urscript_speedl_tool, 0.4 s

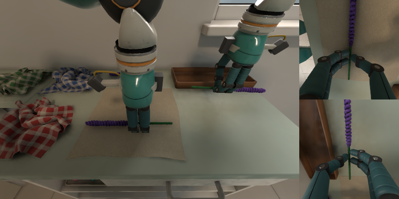R 207 192 274, 1 99 11, -3 11 -99, 2, tips 0 -9 144, 12 10 146, -12 9 146. L -20 225 166, 0 100 1, 1 -1 100, 2, tips 0 12 145, 12 -7 146, -12 -7 146. Base. Head 0 42. Camera 1049, 0 67 74, 100 0 0

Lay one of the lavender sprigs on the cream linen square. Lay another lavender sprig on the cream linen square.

speedl(in_tool([0.000, 0.000, 0.000, 0.00, 0.00, 0.00]), a=5) # right
rq_move(255) # right
set_thumb([0.000, 0.000, 0.000]) # right
set_index([0.000, 0.000, 0.000]) # right
set_middle([0.000, 0.000, 0.000]) # right
speedl(in_tool([0.000, -0.001, 0.011, 0.00, 0.00, 0.00]), a=5) # left
rq_move(255) # left
set_thumb([0.000, 0.000, 0.000]) # left
set_index([0.000, 0.000, 0.000]) # left
set_middle([0.000, 0.000, 0.000]) # left
set_base([0.000, 0.000, 0.000])
set_head([0.00, 0.00])
